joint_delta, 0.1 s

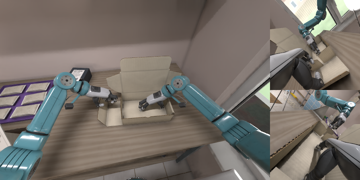R joints 33 33 -29 92 71 -76 -58, 471 -176 15, 6 2 -100, 14 99 3, 96, tips 15 -13 122, 21 106 124, 4 107 125. L joints 45 14 -28 83 68 -85 -56, 500 54 80, 1 -16 -99, -3 99 -16, 20, tips 17 -23 106, 17 -73 107, 6 -44 74. Torso joints 303. Base. Head -11 48. Camera 145 -16 557, 66 -13 -74, -20 -98 0

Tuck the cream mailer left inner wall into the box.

R498493494481494506491493t500506501i500500501m497501501 L531537518508525452507502t500502501i500500500m500500500 B500500500 E500500
